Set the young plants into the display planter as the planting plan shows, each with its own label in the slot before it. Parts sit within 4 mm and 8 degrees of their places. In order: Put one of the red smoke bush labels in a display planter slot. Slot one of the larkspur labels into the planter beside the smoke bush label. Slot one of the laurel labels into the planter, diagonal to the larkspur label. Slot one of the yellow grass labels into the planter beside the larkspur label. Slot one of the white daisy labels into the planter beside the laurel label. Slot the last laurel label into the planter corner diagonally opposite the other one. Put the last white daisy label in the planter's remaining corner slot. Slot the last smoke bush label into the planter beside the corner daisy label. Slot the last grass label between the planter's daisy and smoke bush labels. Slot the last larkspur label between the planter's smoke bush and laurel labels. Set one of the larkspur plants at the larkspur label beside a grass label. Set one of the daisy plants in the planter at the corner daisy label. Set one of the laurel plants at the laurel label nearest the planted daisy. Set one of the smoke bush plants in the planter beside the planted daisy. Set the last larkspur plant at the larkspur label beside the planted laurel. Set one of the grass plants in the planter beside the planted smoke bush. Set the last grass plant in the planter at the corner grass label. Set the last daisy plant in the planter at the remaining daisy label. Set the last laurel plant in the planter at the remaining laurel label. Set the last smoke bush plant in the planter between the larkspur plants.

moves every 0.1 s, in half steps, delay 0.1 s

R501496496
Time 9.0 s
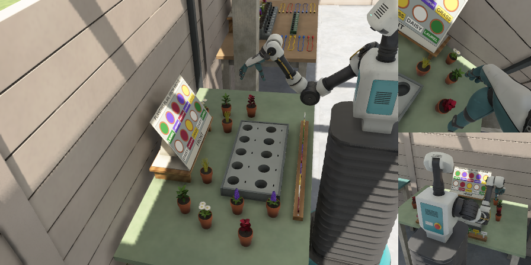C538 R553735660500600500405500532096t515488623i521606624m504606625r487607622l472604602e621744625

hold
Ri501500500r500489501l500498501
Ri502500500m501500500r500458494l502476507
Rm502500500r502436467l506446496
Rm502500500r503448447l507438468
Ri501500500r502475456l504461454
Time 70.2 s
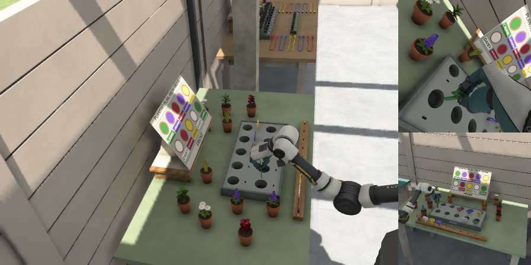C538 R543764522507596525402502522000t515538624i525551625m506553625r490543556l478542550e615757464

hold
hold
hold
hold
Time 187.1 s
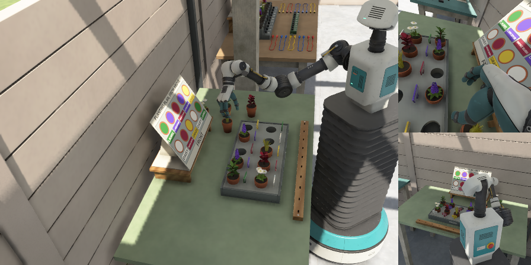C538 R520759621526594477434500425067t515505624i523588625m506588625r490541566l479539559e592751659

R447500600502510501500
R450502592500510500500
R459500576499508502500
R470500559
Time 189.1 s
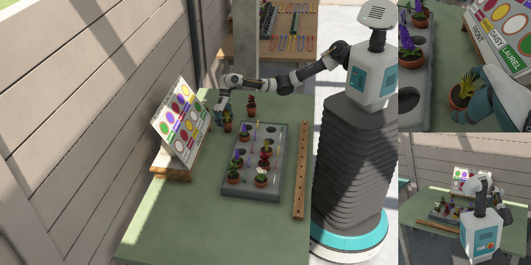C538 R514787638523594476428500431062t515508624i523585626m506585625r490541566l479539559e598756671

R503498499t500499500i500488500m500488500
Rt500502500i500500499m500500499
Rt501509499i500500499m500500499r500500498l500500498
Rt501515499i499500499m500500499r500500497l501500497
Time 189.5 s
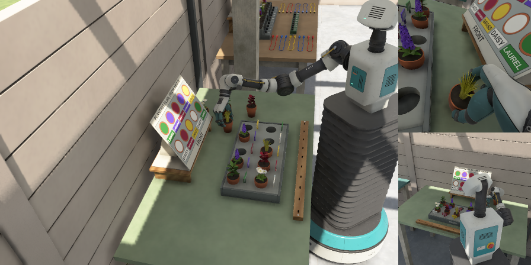C538 R514788637523594475428500431054t515509624i524578625m507578625r490541566l479539559e598756670

Rt500512499
R504486500t500511499i499493500m500494499r500500497l501501497
R505468498t500510499r500500497
R513448494l500500498
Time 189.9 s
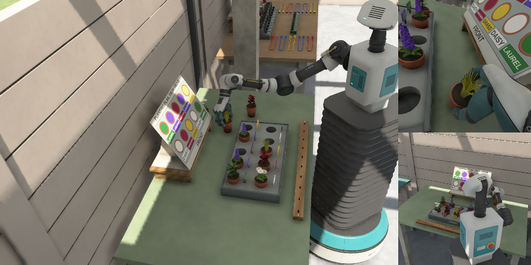C538 R515787638523594476428500431052t515513624i523580625m507580625r490540562l479540556e598756671

R529434486r500500497l500500498
R552434478
R572438471r500501497l500501498
R582448466501500498500
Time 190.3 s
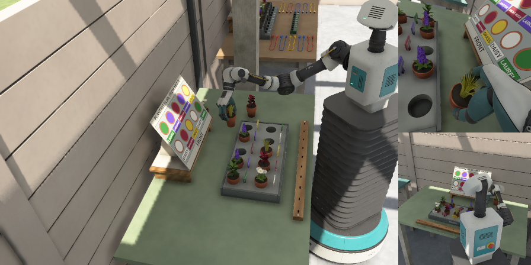C538 R521775635523594476428500431052t515512624i523579625m507580625r490540559l479540553e600758674

R583458464
R573474469r500501498l500501499
R560494474
R542510482
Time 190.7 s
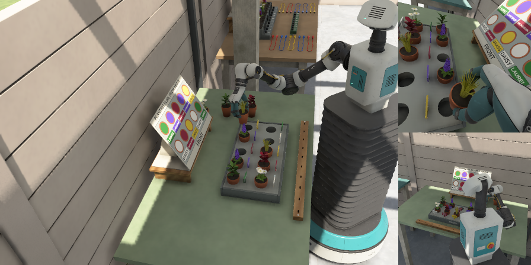C538 R537768628523594476428500431052t515512624i523579625m507580625r490542557l478541552e607763680

R523522490
R510520496
hold
hold
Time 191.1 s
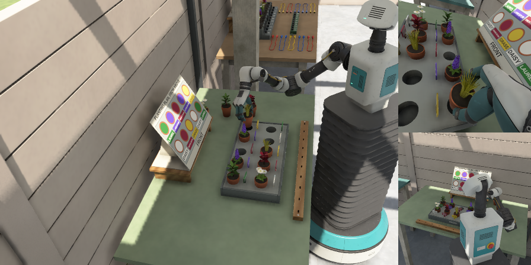C538 R541773627524594476428500431052t515512624i523579625m507580625r490542556l478541551e611766682

hold
R503510499
R503524499
R503538499
R503540499
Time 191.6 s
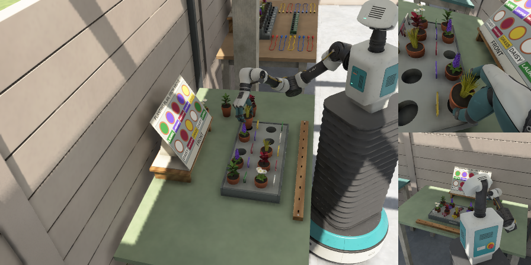C538 R541775627524594476428501431052t515512624i523579625m507580625r490542556l478541551e612767682

R503536499
R503530499
R503520499
R503514499t500508500i500496500m500496500r500501500
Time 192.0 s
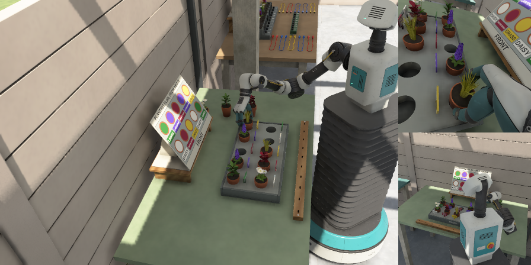C538 R541783627524594476428501431052t515512624i523579625m507580625r490542556l478541551e615770681

Rt500503500i500499500m500499500
Rt500499500i500501500m500501500r500499500
R502498501t500497500i500504500m500504500r500499500
Rt500496500i500504500m500504500
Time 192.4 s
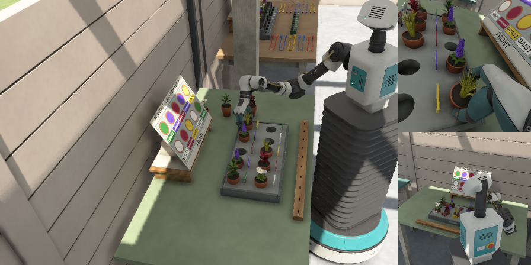C538 R541786627524594476428500431054t515511624i524580626m507580625r490542556l478541551e616771681

hold
Rt500499500i500502500m500502500r500499502l500499502
Rr500499506l500499503
Ri500501500
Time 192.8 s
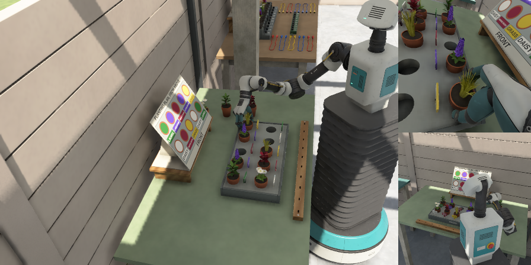C538 R541786627524594476428500431061t515508624i524584626m507584625r490541557l478541552e616771681

Rl501499506
Rr500500502
Rr500500502
Rr500500502
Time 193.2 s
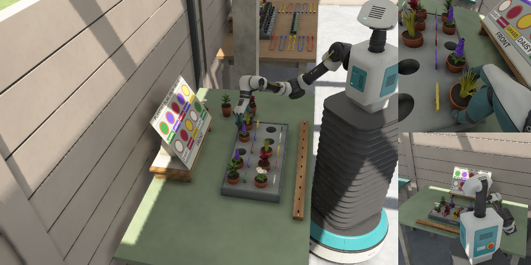C538 R541786627524594476428500431062t515508624i524585626m507585625r490540563l479540558e616771681

Rr500500502
R499486502t500497500i500503500m500503500r500500502
R494468509l500499501
R484446517500502500500i500503500
R478430523500508500500
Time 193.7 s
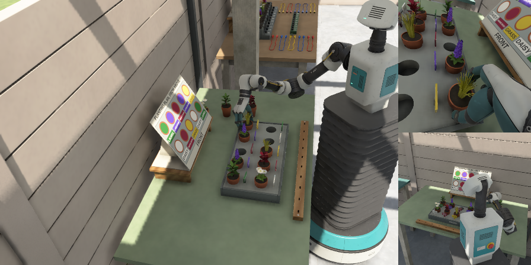C538 R540783628524594476428500431065t515506624i524587626m507587625r490540565l479539559e615769682

R469426535502518501500
R459434548502528501500
R448446559502536501500
R442458565502538501500
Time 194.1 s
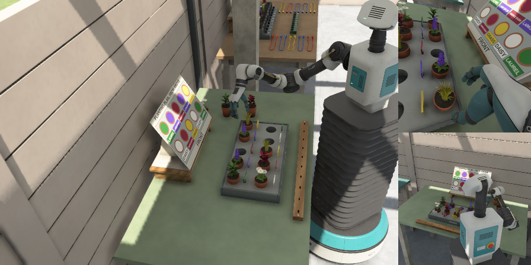C538 R533770635521594474420501440067t515506624i524588626m507588625r490540566l479539560e609762686

R438466568504538501500
R438472570504540501500
R440478571504540501500
R439482573503540503500
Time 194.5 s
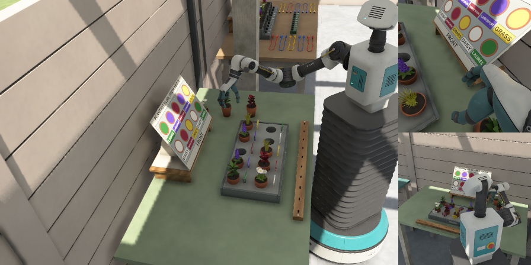C538 R520763649513595471407502463067t515506624i524588626m507588625r490540566l479539560e605756689

R437484572503538503500
R437488572504538501500
R438490570504540501500
R438492570504540501500
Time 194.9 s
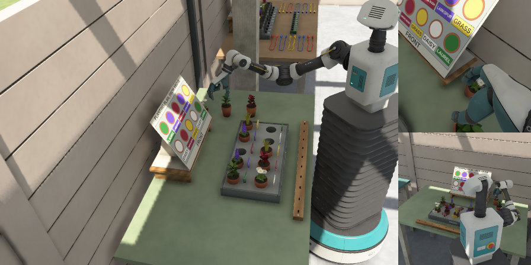C538 R506761664504595470401501490067t515506624i524588626m507588625r490540566l479539560e600751687

R439492566504538501500
R443494561504534501500
R454494551504528501500
R467494539504522501500
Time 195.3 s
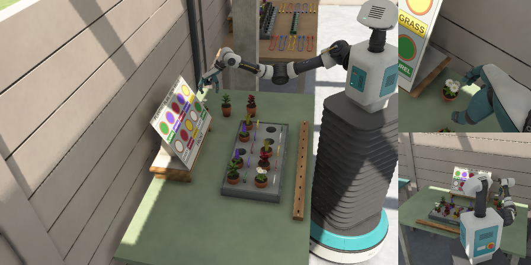C538 R493760678496596471401501517067t515505624i524588626m507588625r490540566l479539560e593744681

R480496522504514501500
hold
hold
hold
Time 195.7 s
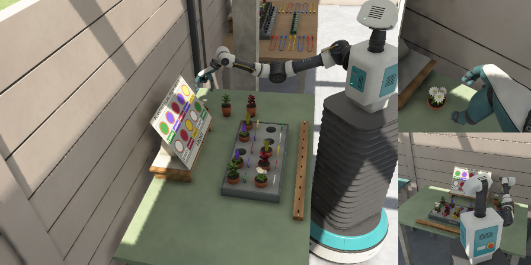C538 R487760684493596473404501527067t515505624i524588626m507588625r490540566l479539560e590739677

hold
hold
R500514489499502502500
R497536480
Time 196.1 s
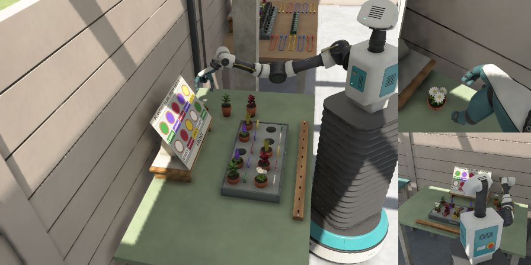C538 R487760683493596474404500527067t515505624i524588626m507588625r490540566l479539560e590740677

R495560470
R493572465
R492576460
R493568465
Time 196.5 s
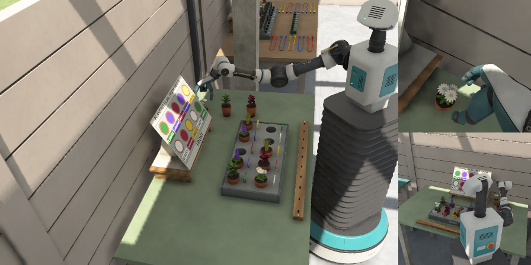C538 R485773677492596473404500528067t515505624i524588626m507588625r490540566l479539560e591744673

R495556470
R497544475
R498532482
R501520487t500506500i500495500m500494500
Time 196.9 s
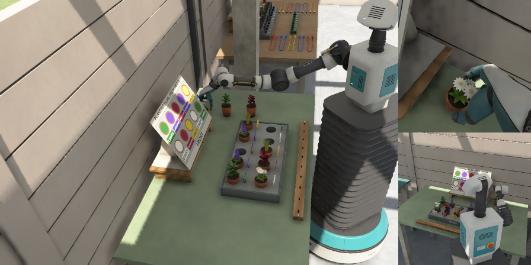C538 R483785672492596473404500528067t515505624i524588626m507588625r490540566l479539560e591747668

R502506494t500501500i500489500m500488500
R503502497i500489500m500488500
Ri500488500m500488500
Rt500503500i500501500m500500499
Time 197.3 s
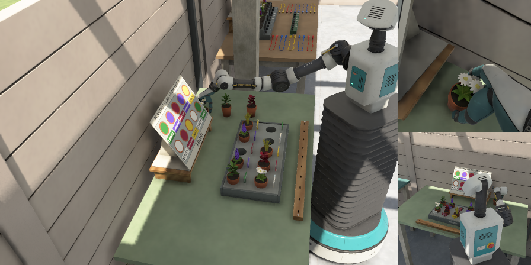C538 R483788671492596473404500528056t515507624i524579626m507578626r490540566l479539560e591747666

Rt501509500i500501499m500501499r500500499l500501498
Rt501514499i499501499m500501499r500500497l501500497
Rt501511499i499497499m499498499
Rt500510499i499493499m499494499r500500497l501501497
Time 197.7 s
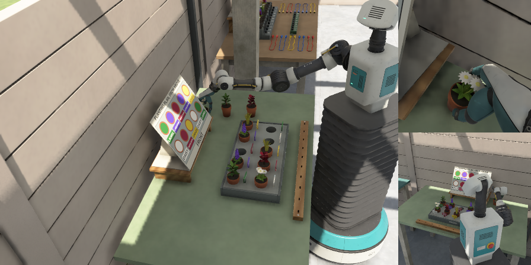C538 R483788671492596473404500528053t515512624i524580625m507579625r491540564l479539558e591747666

Ri500491500m500492499r500500497l501500497
R504492500m500493499
Ri500493499r499500497l500500498
hold
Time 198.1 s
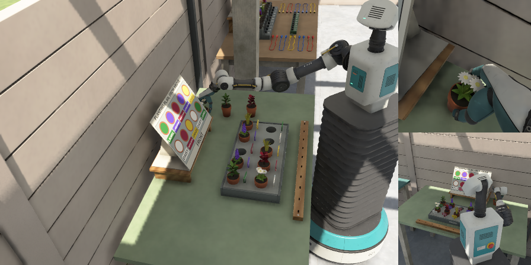C538 R483788671492596473404500528052t515510624i524578626m506577625r491540561l480539555e591747666

Rt501511499i499495499m500496499r500501497l500500498
hold
Rr500501498l500501498
R505482498502498501500
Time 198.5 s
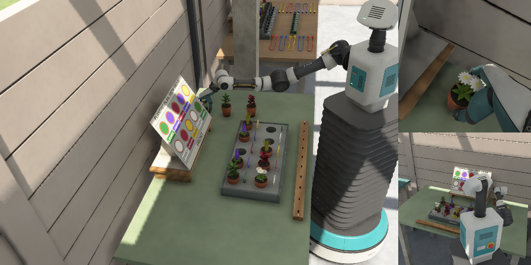C538 R483788671492596473404500528052t515511624i524578625m506577625r491541558l479539553e591747666

R506462496502496501500
R511438487499490502500m500495499r500501499l500501499
R523420470499484502500
R537416450500478500500
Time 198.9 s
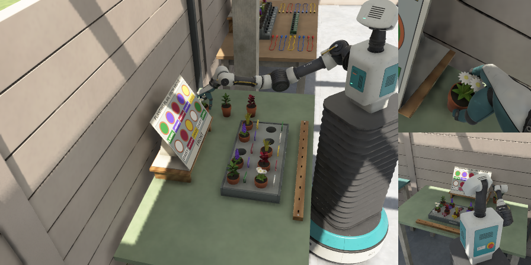C538 R484779669492596473403499523052t515511624i524578625m506577625r490542557l478541551e591747667

R551422432501472498500t500511499r499501499l500501500
R558432420498470499500
R563444413498472499500
R563450413498472499500
